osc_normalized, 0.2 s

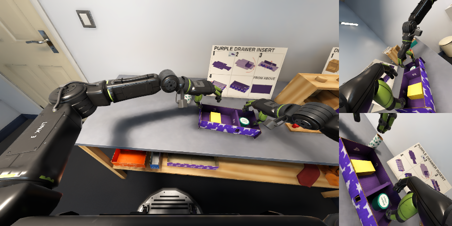R 459 -398 77, 26 -12 -96, 93 29 21, 55, tips 16 11 125, 24 80 125, 7 82 125, -10 40 63, -21 39 58. L 475 -179 151, 15 -44 -89, -11 88 -46, 63, tips 15 -8 124, 24 -86 125, 6 -86 125, -10 -41 66, -21 -39 59. Base. Head 0 48. Camera 101 -3 498, 67 0 -74, 0 -100 0

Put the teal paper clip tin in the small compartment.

[-0.074, -0.095, 0.152, 0.081, -0.093, 0.092, -0.07, 0.000, 0.000, 0.000, 0.000, 0.000, 0.000, -0.003, -0.010, 0.000, 0.001, 0.000, 0.009, -0.001, 0.002, 0.008, 0.000, 0.000, 0.000, 0.000, 0.000, 0.000, -0.32, 0.000, 0.000, 0.000, 0.000, 0.000, 0.000, 0.000, 0.000, 0.000, 0.000, 0.000, 0.000, 0.000, 0.000, 0.000, 0.000, 0.000, 0.000, 0.000, 0.000]
